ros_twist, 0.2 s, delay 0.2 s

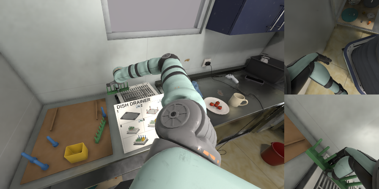R 518 -532 985, 0 0 -100, 81 -59 0, 14, tips 13 25 104, 17 51 106, 3 52 105. L 87 275 537, -56 -40 -73, -67 -29 68, 81, tips 13 10 103, 18 -89 104, 3 -90 105. Base. Head -59 40. Camera 50 -74 1497, 38 -65 -66, -86 -52 2

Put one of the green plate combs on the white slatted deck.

right_twist: {linear: {x: -0.054, y: -0.215, z: -0.051}, angular: {x: 0.01, y: 0.00, z: 0.05}}
right_gripper: {position: 0.000}
right_thumb: {thumb_x: 0.000, thumb_y: 0.000, thumb_z: 0.000}
right_index: {index_x: 0.000, index_y: 0.000, index_z: 0.000}
right_middle: {middle_x: 0.000, middle_y: 0.000, middle_z: 0.000}
left_twist: {linear: {x: 0.000, y: -0.002, z: 0.000}, angular: {x: 0.00, y: 0.00, z: 0.00}}
left_gripper: {position: 0.081}
left_thumb: {thumb_x: 0.000, thumb_y: 0.000, thumb_z: 0.000}
left_index: {index_x: 0.000, index_y: 0.000, index_z: 0.000}
left_middle: {middle_x: 0.000, middle_y: 0.000, middle_z: 0.000}
cmd_vel: {linear: {x: 0.000, y: 0.000}, angular: {z: 0.00}}
head: {pan: 0.00, tilt: 0.00}
